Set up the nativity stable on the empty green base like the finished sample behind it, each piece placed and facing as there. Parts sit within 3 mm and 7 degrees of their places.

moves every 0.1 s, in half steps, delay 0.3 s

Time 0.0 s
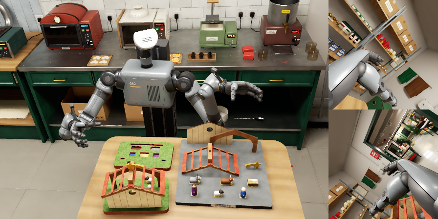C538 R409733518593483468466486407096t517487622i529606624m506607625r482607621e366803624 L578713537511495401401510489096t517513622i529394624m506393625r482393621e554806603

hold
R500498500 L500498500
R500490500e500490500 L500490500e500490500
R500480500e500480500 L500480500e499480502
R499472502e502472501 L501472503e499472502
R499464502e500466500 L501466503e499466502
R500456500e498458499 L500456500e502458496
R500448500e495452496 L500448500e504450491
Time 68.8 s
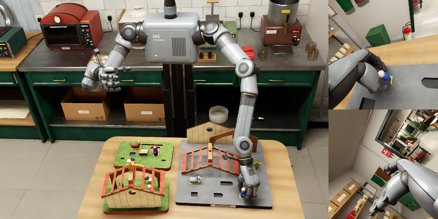C538 R452668525595483472470487406096t517487622i529606623m506607625r482607621e405738629 L572808484483598493459500591027t517475624i525433625m506431624r487460566e587706580

Li499507500m500505500
Li499507499m500505500
Li500502499m500505500
Li500500499m500505500
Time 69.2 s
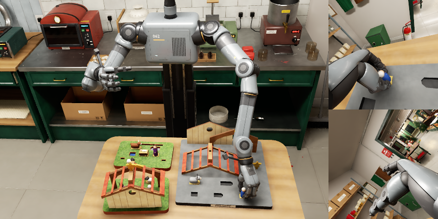C538 R452668525595483472470487406096t517487622i529606623m506607625r482607621e405738629 L572808484483598493459500591021t517475624i525440625m506437624r487460566e587706580

Lm500505500
Lt500496500i500502500m500501500
Lt501491499i500505499m500502499
Lt501487497i499506498m500503497r500500497
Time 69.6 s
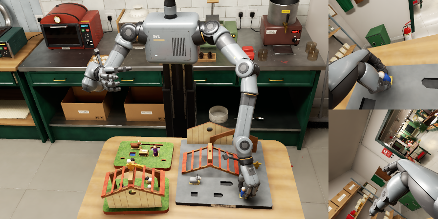C538 R452668525595483472470487406096t517487622i529606623m506607625r482607621e405738629 L572808484484598493459500591018t517476624i525442625m506442625r487460566e587706580

Lm500504497
L500498500t501488498i499508498m500506498r500500497
L500488500t501489498r500500497
L500476500r500500497
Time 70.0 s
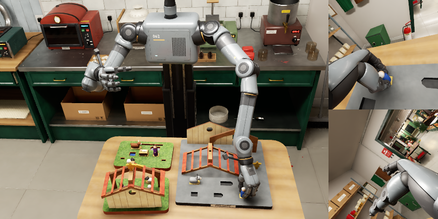C538 R452668525595483472470487406096t517487622i529606623m506607625r482607621e405738629 L572808484483598493459500591016t517474624i524442625m506442624r487459565e587706580

L500468500
L499470502t501488497r500500497
L501480503
hold
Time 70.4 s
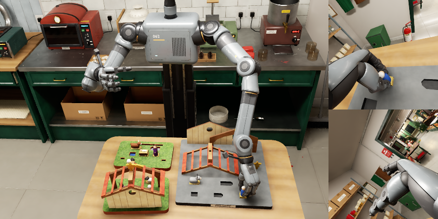C538 R452668525595483472470487406096t517487622i529606623m506607625r482607621e405738629 L572805484484598492459500591015t516474624i524443625m506443625r487459561e588704580

Lr500499498
hold
L498498499
L491486505t501487497r500499499
